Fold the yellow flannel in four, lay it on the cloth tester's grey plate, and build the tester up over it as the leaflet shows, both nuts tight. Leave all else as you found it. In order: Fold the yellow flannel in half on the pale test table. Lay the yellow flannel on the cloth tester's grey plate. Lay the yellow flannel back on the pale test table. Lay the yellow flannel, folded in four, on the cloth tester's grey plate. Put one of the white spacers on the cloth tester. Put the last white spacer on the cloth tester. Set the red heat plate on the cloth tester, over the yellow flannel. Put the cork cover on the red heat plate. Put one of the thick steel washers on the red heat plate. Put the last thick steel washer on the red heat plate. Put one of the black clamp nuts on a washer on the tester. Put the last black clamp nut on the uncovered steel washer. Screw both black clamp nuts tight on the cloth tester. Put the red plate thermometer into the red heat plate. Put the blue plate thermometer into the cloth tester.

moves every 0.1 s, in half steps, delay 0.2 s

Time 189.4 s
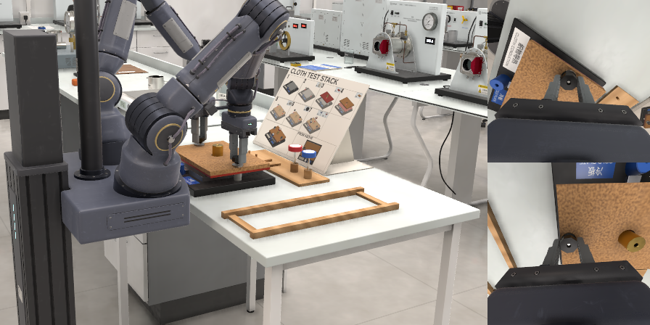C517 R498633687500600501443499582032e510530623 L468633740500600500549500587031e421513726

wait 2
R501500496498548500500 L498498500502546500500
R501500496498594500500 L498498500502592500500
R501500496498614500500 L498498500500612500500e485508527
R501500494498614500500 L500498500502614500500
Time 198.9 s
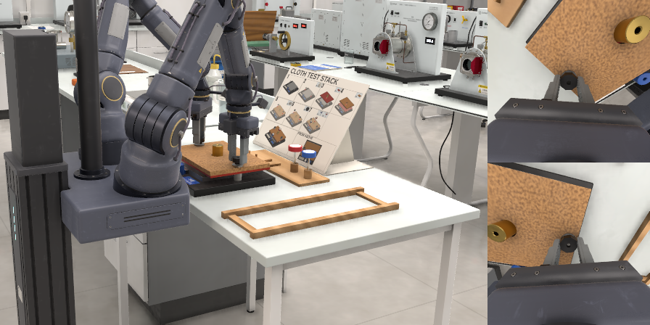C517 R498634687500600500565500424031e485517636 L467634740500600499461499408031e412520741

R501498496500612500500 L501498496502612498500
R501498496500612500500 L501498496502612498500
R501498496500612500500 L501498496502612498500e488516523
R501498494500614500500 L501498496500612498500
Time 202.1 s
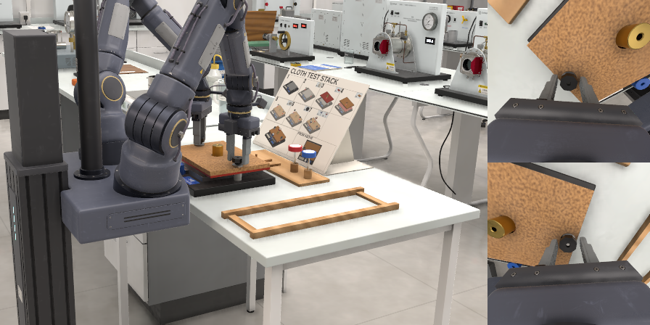C517 R498634687500600501583500444042e487518634 L468634740500600500487500401042e413519740

R500500498502392498500 L500498498500390500500
R497498496500388500500 L498498498500388500500
R497498496500390500500 L498500498500390500500
R500500498500388500500 L500500498500388500500
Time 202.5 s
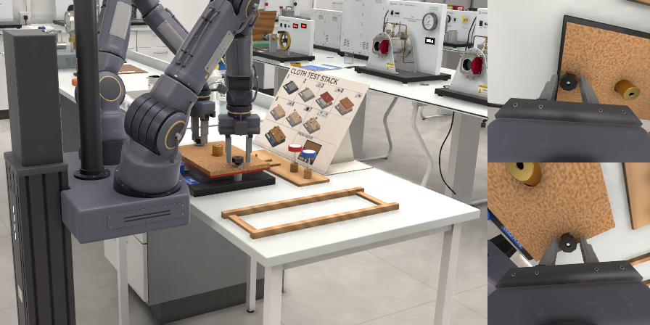C517 R498634687500600501597500523042e495520631 L468634740501600500565500424042e415517736

R500500498500388498500 L499498496500388500500
R498500500500388500500 L500498498500390498500
R498498498500390500500 L498498498500390498500
R500498498502390500500 L498498498498388500500e510496490
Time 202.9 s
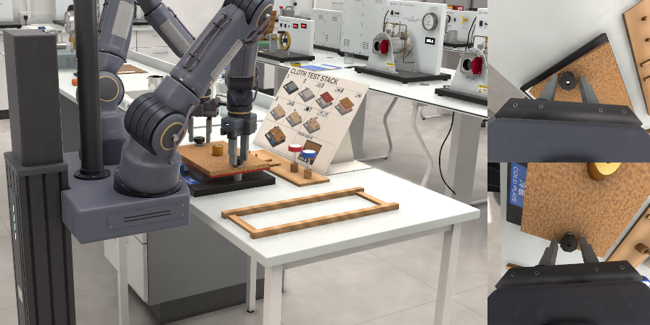C517 R498634687500600500548500588042e502524627 L468634740500600500600500496042e418515732

R500500498502390500500 L500498498498390500500
R498500498500394498476 L500500498500394500476
R498498498500426498500 L500500498500426500500
R498498498500460500500 L498498498500460500500
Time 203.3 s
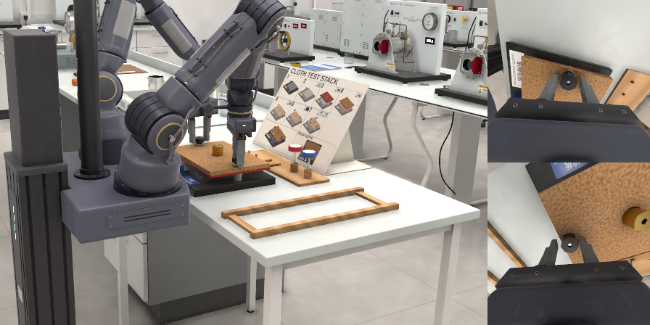C517 R498634687500600501468499595042e509529624 L468634740501600500571500571042e420514729

R500500498500484500500
R500500498 L500498498500496500500
hold
R501500496500502500500
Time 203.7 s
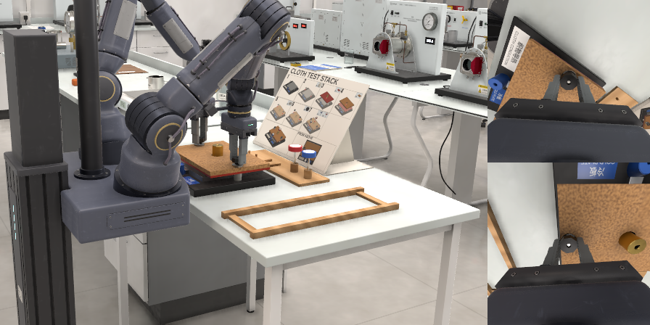C517 R498634687500600501443499582031e511531623 L468634740501600500549500587032e421513727

hold
hold
R501500496500548500500 L498498498500546500500
R501500496500594500500 L498498498502594500500
R501500496500612500500 L498498498502612500500
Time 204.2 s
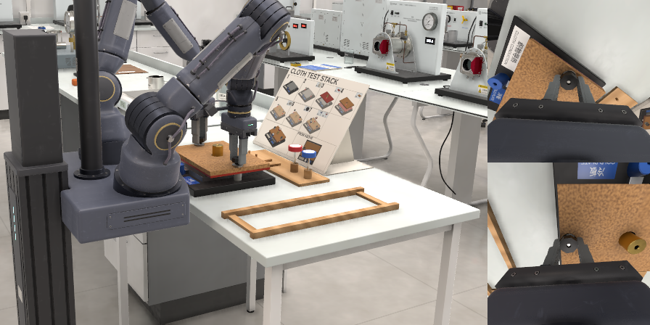C517 R498634687500600501446499584031e511531623 L468634740501600500551500586032e421513727

R501500496500614500500e476482511 L500498500502612500500
R501500494500614500500 L500498500502610500500
R501498494498618500500 L500498500502614500500
R501498494498616500500 L500498500502614500500
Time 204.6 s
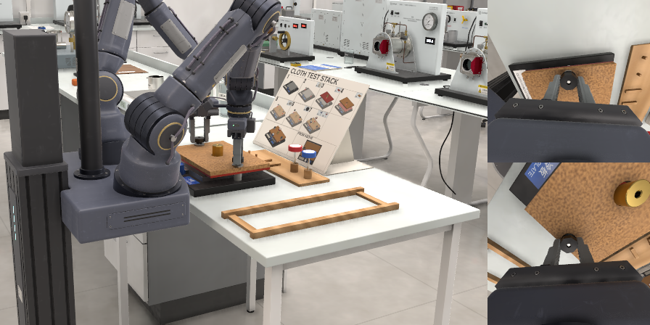C517 R498634687500600501523499597031e506527626 L468634740500600500598500522032e419515731

R501498494500614500500 L500498500502612500500
R501498496500616500500 L502498500502614498500e486512523
R501498494498616502500 L502498500502612498500
R501498496498616502500 L502498500502612498500
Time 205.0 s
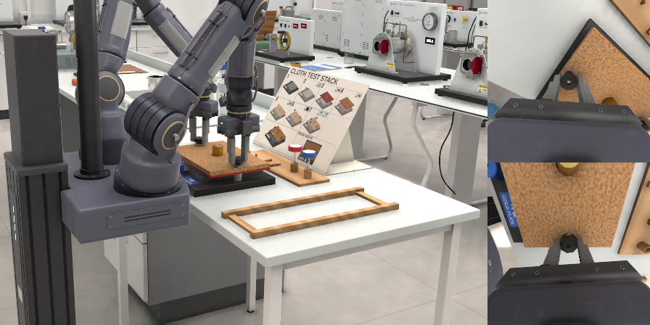C517 R498634687500600501588499548031e499522629 L467634740500600500581500441032e416516734

R501498496500616500500 L502498500502612500500
R501498496500616500500 L502498500502614500500
R501498496500616500500 L502498498502614500500
R501498496500616500500 L502498498502612498500
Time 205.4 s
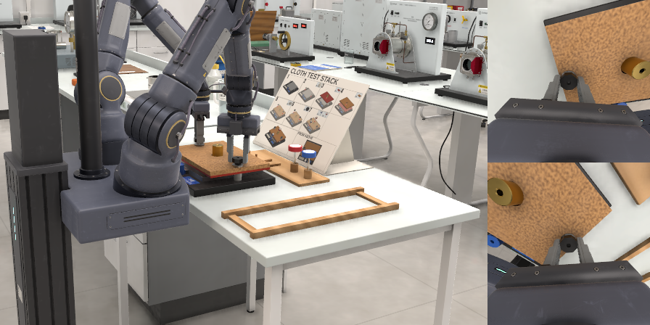C517 R498634687500600501595500467031e492519632 L467634740500600500512500401032e414518738

R501498496500614502500 L502498498502610498500
R501498496500616502500 L502498498502614500500
R501498496500616500500 L502498498502612500500e488514523
R501498496500614500500 L501498496502612498500
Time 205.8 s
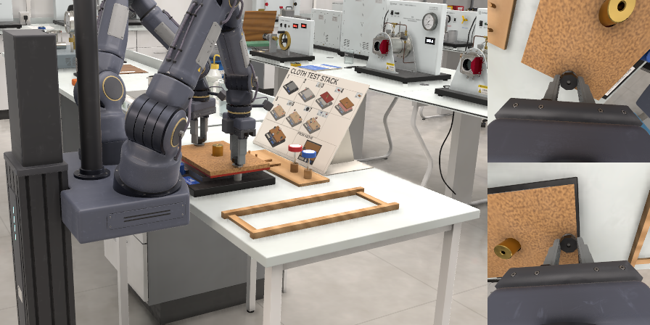C517 R498634687500600501539501408031e485517636 L467634740500600500434500425032e412520742

R501498496500612500500 L501498496500610498500
R501498496500612500500 L501498496500610498500
R501498494500616500500 L501498496500612498500
R501498494500616500500 L501498496500612498500
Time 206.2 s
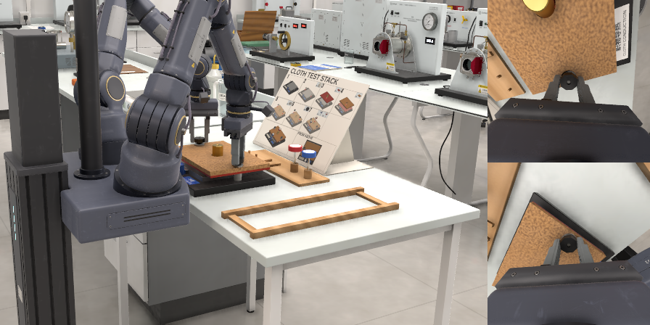C517 R498634687500600501458501409031e476516640 L468634740500600500400500498032e409523746

R501498494498614502500 L499498496500612498500
R501498494498616502500 L499498496500614498500
R501498494500608500511 L499498496500606500510e486520523
R501498494500578500500 L499498496500576500500
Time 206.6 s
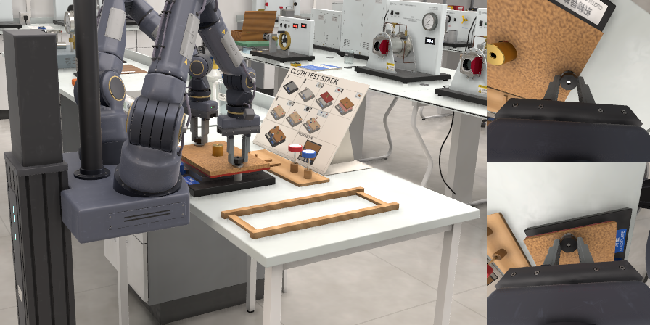C517 R498634687500600501405500470031e467516646 L468634740500600500432500573032e408526750

R501500494500542500500 L499498496500538498500
L500500498500514498500
L500500498500504500500
R500498500500502502500
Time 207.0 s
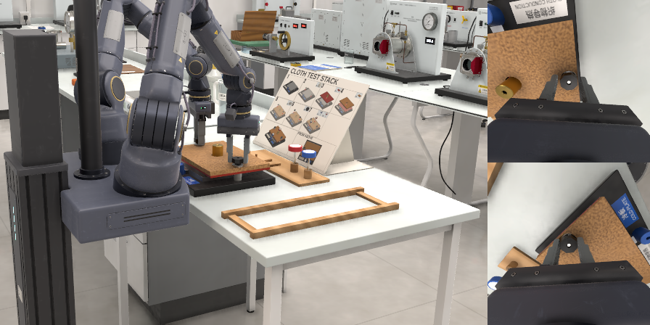C517 R498634687501600501402500517040e460517650 L468634740501600500472500596042e406529753

R498498500
R498498498500500500500
hold
hold
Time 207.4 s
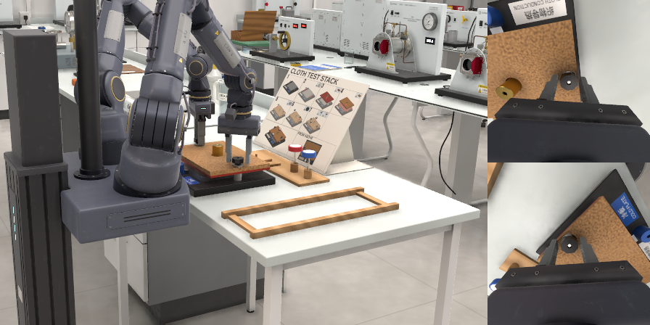C517 R498634687500600501402499518042e461517650 L468634740501600500473500596042e406529753

R500500498500454500500 L500498498500454500500
R500500498500408500500 L500498498500408500500
R501498496500392500500 L499498496500392500500
R499498496502390498500 L499498496500388500500
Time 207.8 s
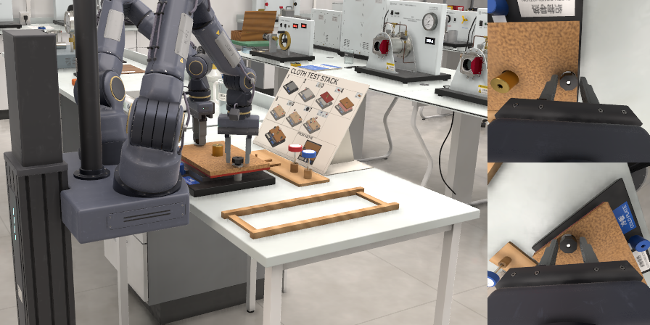C517 R498634687500600500400500495042e462517649 L468634740501600500451500587042e406529752

R500498498502390498500 L500498498500388500500
R500498498500390500500 L500498498500390500500
R500498498500388500500 L500498498500390500500e508490488
R500500498500390500500 L500498498500390500500
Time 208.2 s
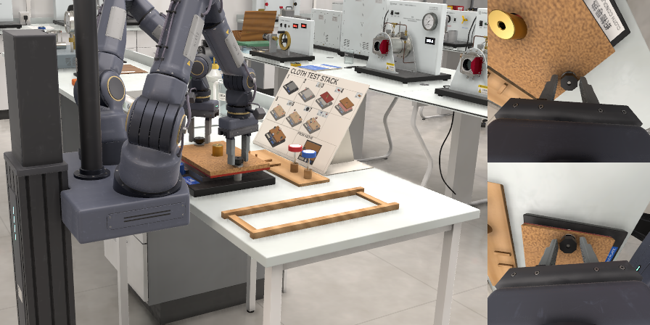C517 R498634687500600501437501423042e471516644 L468634740501600500403501522042e409525748

R500500498500390500500 L498498498500388500500
R500498498500388500500 L498498498500388500500
R500498498500388498500 L499498496498388500500
R500498498500392498500 L499498496498390500500
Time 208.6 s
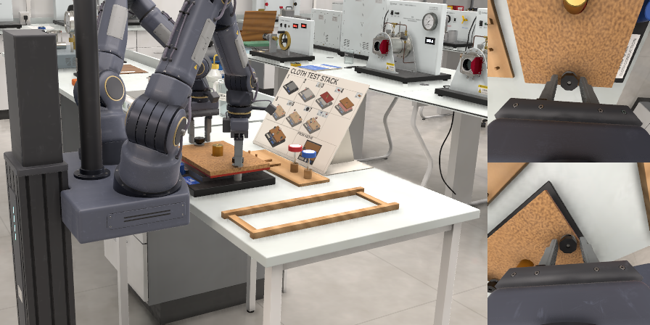C517 R498634687500600500515500401042e480516639 L468634740501600500418501443042e410522744

R497500496500390500500 L500498498500390500500
R499500496500390500500 L500498498500390500500
R500498498500390500500 L500500498500388500500
R500498498500390500500 L498498498500390500500
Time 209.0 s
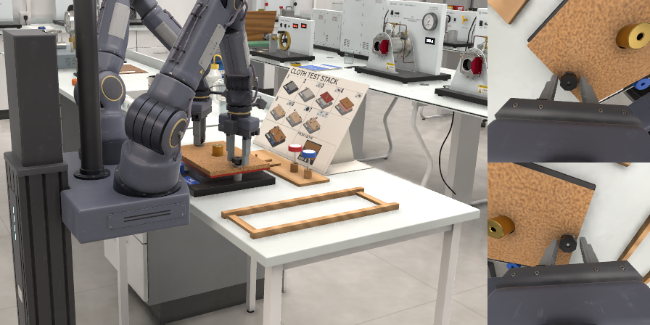C517 R498634687500600500583500445042e487518635 L468634740501600500487500401042e413519740

R500500498500388500500 L500498498500388500500
R498500498502388500500 L500498498500388500500
R498498498502392500500 L500500498500390500500e508496490
R498498498500390498500 L498498498500388500500
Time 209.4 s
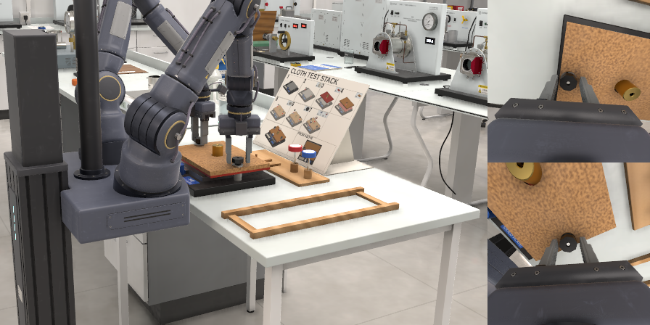C517 R498634687500600500597500524042e495521631 L468634740501600500564500424042e415517736

R500500498500390498500 L498498498498390500500
R500500498500388500500 L500498498500390498500
R500500498500390500500 L500500498500390500500
R498498498500388500500 L498498498500388500500
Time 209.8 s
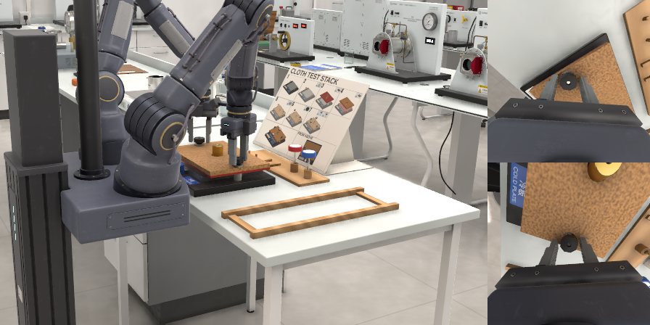C517 R498634687500600501548500588042e502524627 L468634740500600500600500496042e417516733

R498498498500388498500 L500498498500388500500
R500500498502394498476e534526486 L500498498500394500476
R500500498502426500500 L498498498500426500500
R500500498500462500500 L498498498500460500500
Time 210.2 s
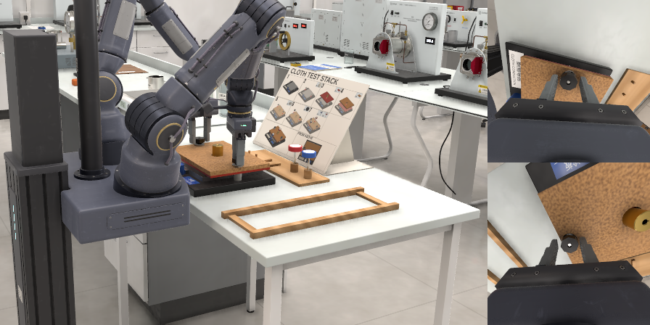C517 R498634687500600500468500595042e508529625 L468634740500600500571500571042e420514729

R498498498500484500500 L498500498
L498500498500496500500
hold
hold
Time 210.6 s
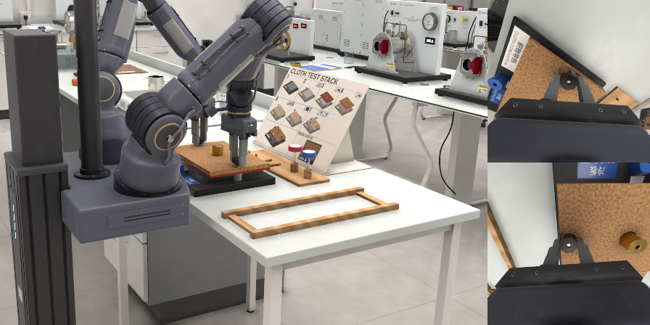C517 R498634687500600501443499582031e512532623 L468634740500600500549500587032e422513727

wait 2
R499498494500544500500 L498500498500546500500
R499498494500588500500 L498500498500590500500
R499498494500606500500 L498500500500604500500
R499498494500608502500 L500500500502606500500
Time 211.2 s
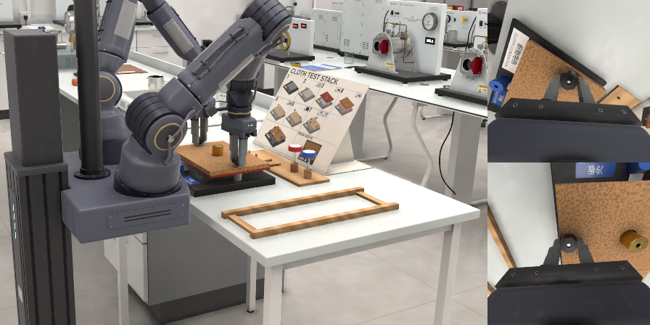C517 R498634687500600501453499588031e511531624 L468634740500600500559500581032e421513727

R499498494500608502500 L500500500502610500500
R499498494498606500500 L500500500500608500500
R499498494498608500500 L500500500500608498500e486512525
R499498496498608502500 L500500500502608498500
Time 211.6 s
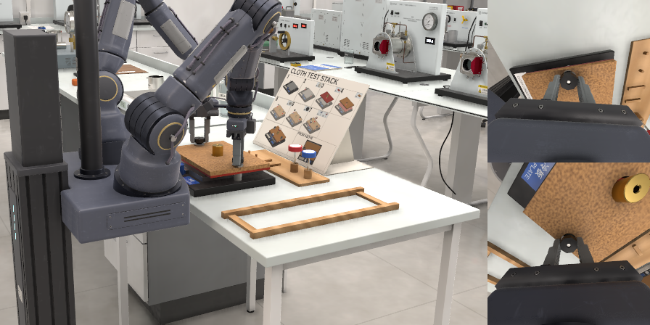C517 R498634687500600501527499596031e505526626 L468634740500600500599500516032e419515731

R499498496500606502500 L502500500502606498500
R499498496500608500500 L502500500502608498500
R499498496498606500500 L502498500500606500500
R499498496498608502500 L502498500500608500500
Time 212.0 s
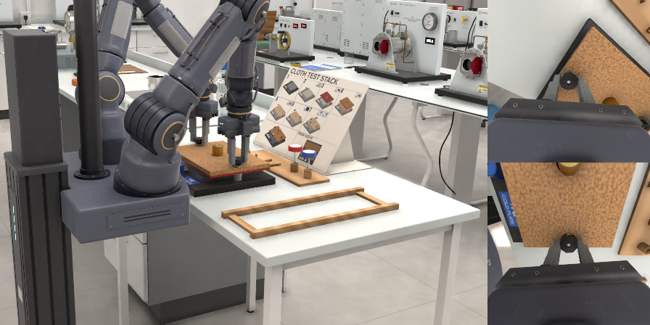C517 R498634687500600501587500549031e499522629 L467634740500600500581500441032e416517735

R499498496500604502500 L502498500502606498500
R499498496500604500500 L502498500502606498500
R501498496500606502500 L502498498502608498500
R501498496500606502500 L502498498502608498500e488514523
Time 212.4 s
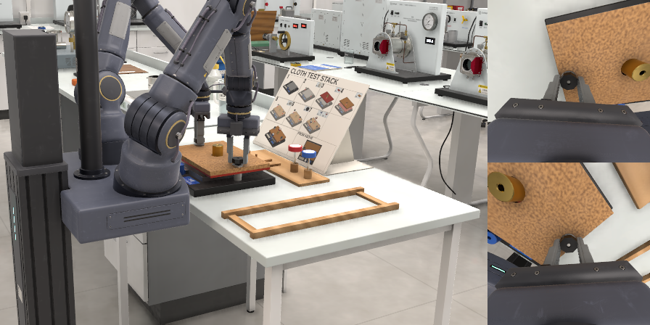C517 R498635687500600501597500474031e492519632 L467634740500600500515500401032e414518738

R501498496500604502500 L502498498502606500500
R501498496500606500500 L502498498502608500500
R501498496500606500500 L502498498502608498500
R501498496500604500500 L501498496500606498500
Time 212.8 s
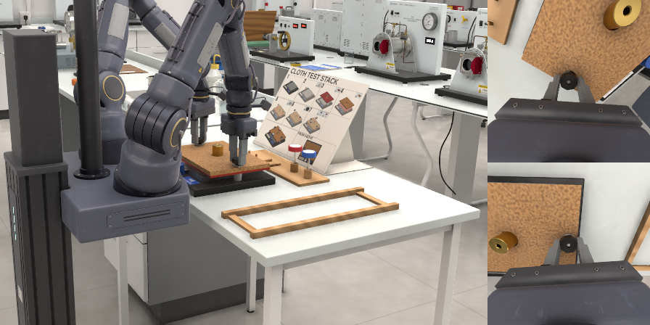C517 R498635687500600500551500414031e485517636 L467634740500600500440500420032e412521743

R501498496500604500500 L501498496502606498500
R501496496500600500500 L501498496502600498500
R501496496500580500500 L501498496500582498500
R501496496500556500500 L501498496500560498500
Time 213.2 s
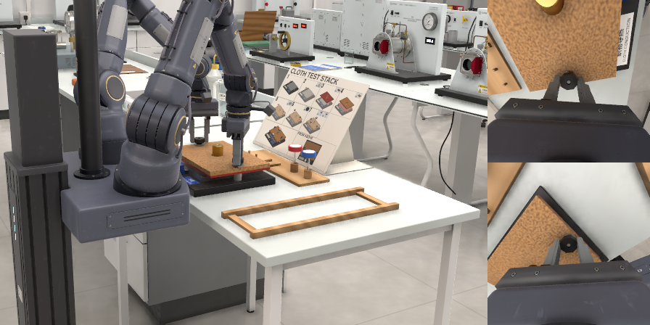C517 R498635687500600501475500403030e477516641 L468634740500600500401500487032e410523746

R501496494500546500500 L499498496500548498500
R501496494500544500500 L499498496500546498500
R501496494500544500500 L499498496500548500500
R501496494500544500500 L499498496500546500500e492512514
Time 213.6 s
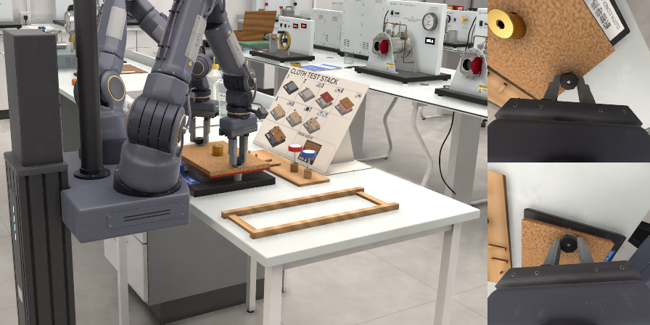C517 R498635687500600501433501426030e472516643 L468634740500600500407500537032e409525748

R501496494500534500500 L499498496500534498500
R501496494500524500500 L499498496500524500500
R501496494500518500500 L499498496500518500500
R499498496500494500500 L499498496500494500500
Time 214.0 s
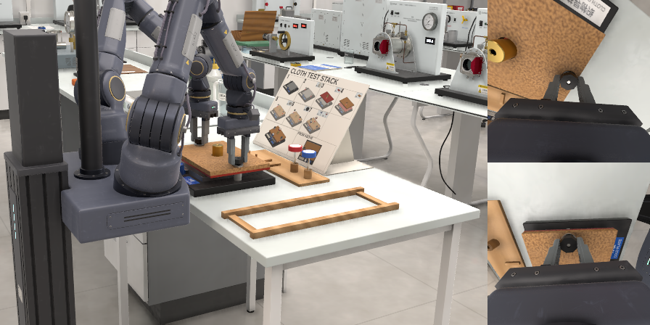C517 R498635687500600501415501448030e469516645 L468634740500600500423500564032e407527750

hold
hold
hold
hold
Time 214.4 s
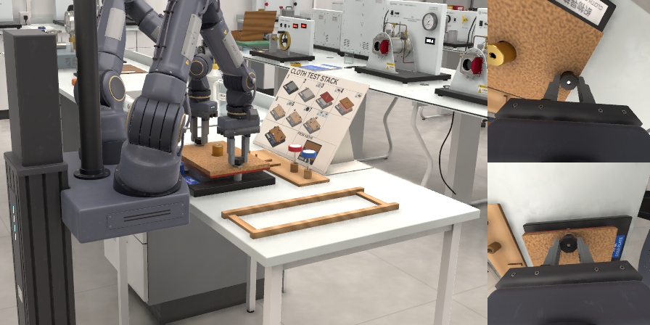C517 R498635687500600501414501450031e469516645 L468634740500600500424500565032e407527750

L500498498500516500500
L500498498500536500500
L500498498500548500500
L500498498500546500500
L500498498500536500500
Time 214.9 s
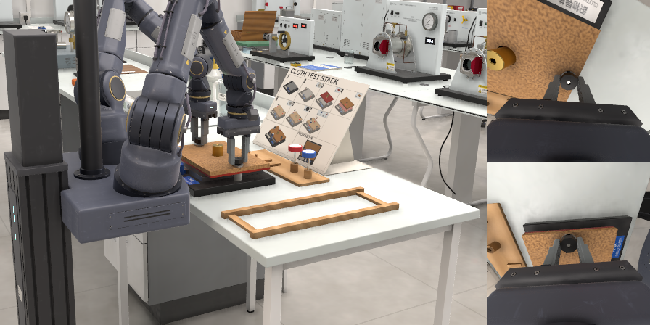C517 R498635687500600501414501449030e469516645 L468634740500600500432500573032e407527751

L499498496500524500500
L497498496500518500500
L497498496502518500500
L500498498502518500500
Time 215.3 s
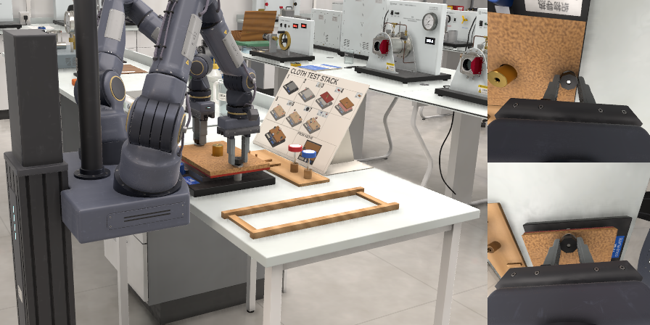C517 R498635687500600501414500449030e469516645 L468634740500600500452500588033e406528752

L500498498500518500500
L500498498500518500500
L500498498500518500500
L500498498500514500500
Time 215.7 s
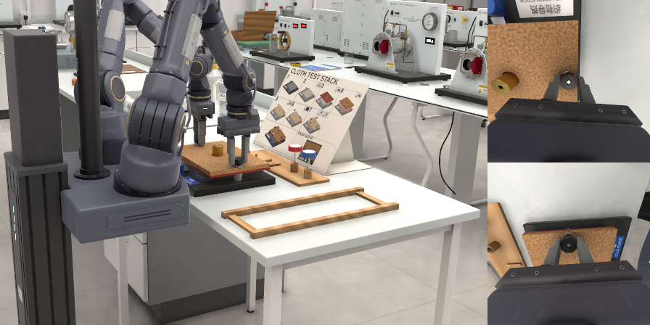C517 R498635687500600501414501449030e469516645 L468634740500600500463500593033e406529752

hold
hold
L498498498500500500510
hold
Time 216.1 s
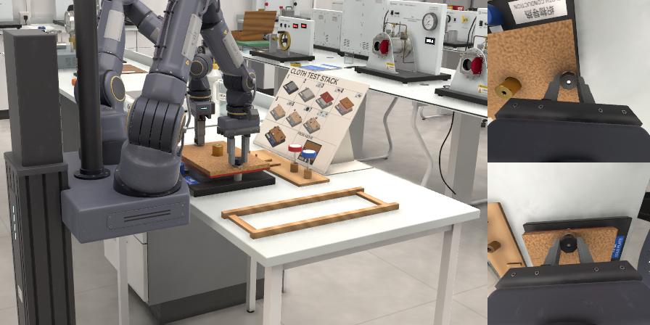C517 R498635687500600501414501448030e469516645 L468634740500600500472500596032e406529753

hold
hold
L499498496500494500500
L499498496500458500500
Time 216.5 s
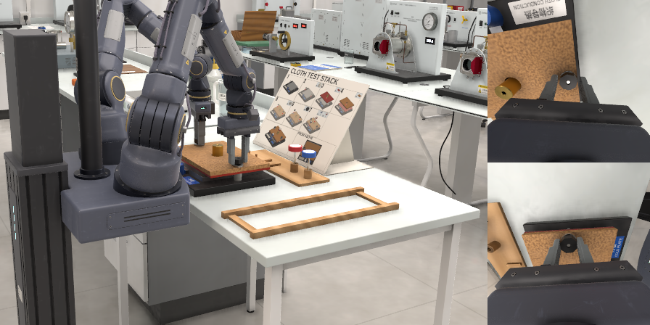C517 R498635687500600501414501448030e469516645 L468634740500600500472500596042e406529753

L499498496500420500500
L500498498500402500500
L500498498500400500500e508488486
L500498498500396500500
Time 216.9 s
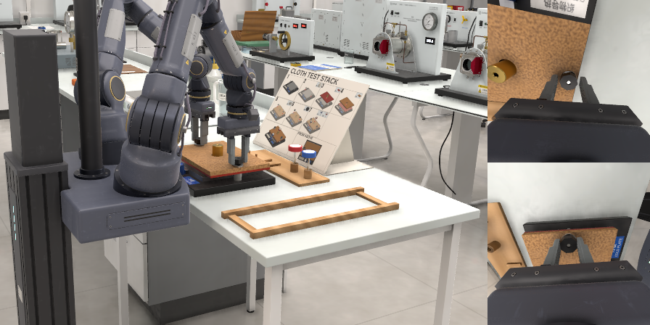C517 R498635687500600501414501448030e469516645 L468634740500600500437500578042e407527751

L499498496500398500500
L499498496500400500500
L500498498500398500500
L500498498500400500500
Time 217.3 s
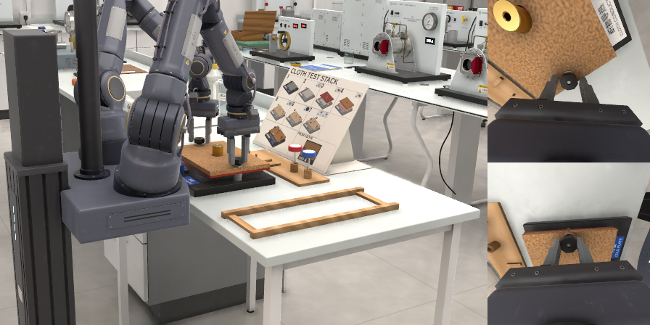C517 R498635687500600501414501448030e469516645 L468634740501600500401501513042e409524748

L500498498500400500500
L498498498500398500500
L500498498500402500476
L499498496500430500500e506498497
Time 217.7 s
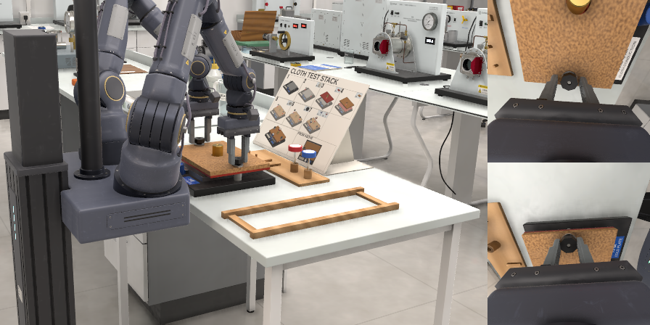C517 R498635687500600501415501448030e469516645 L468634740501600500419500442042e411522744

L499498496500464500500
L498500498500486500500
hold
hold
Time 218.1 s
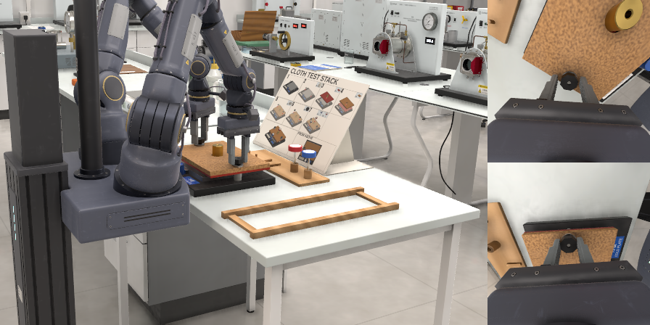C517 R498635687500600501415501448030e469516645 L468634740501600500452500412042e412520742

hold
hold
hold
L500498498502520500500
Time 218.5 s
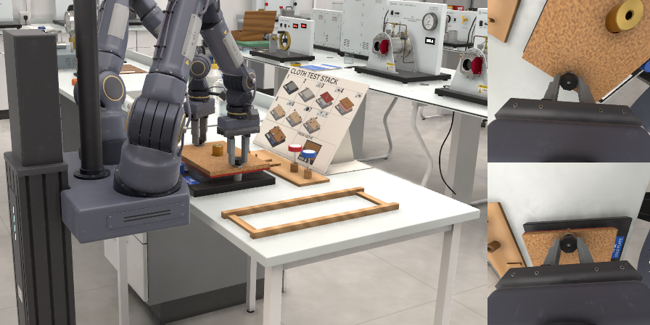C517 R498635687500600501415501448030e469516645 L468634740501600500452500412032e412520742

L500498498502542500500
L500498498500552500500
L500498500500552500500
L500498500502554500500
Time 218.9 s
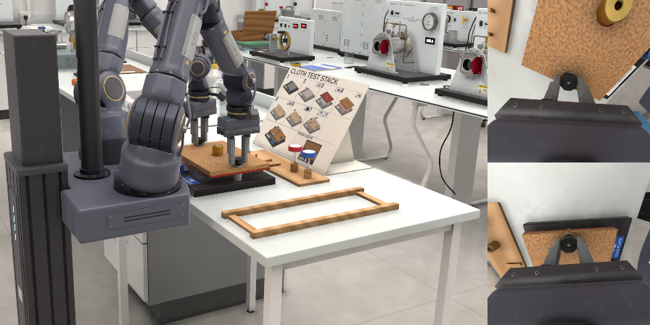C517 R498635687500600501415501448030e469516645 L468634740501600500436500423031e412521743

L500498498500488500500
hold
hold
hold
